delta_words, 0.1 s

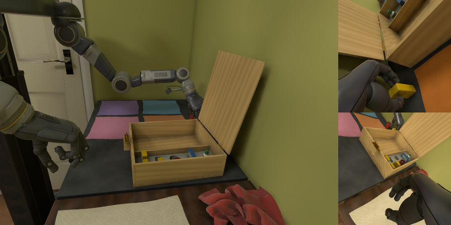R -218 286 345, 0 100 0, 76 0 65, 23, tips 16 28 125, 24 66 125, 7 66 125, -10 41 66, -21 39 59. L 164 416 865, 27 96 11, -38 0 93, 26, tips 15 -27 124, 23 -68 125, 6 -67 125, -10 -40 66, -22 -39 60. Base. Camera 469, 2 40 92, 100 -5 0

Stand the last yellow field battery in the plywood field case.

R right 0 tipaway 0 open 1t500500500r500500500l500500500 L right 0 close 7t500495500i500503500m500505500r500500500l500500500 B500500500
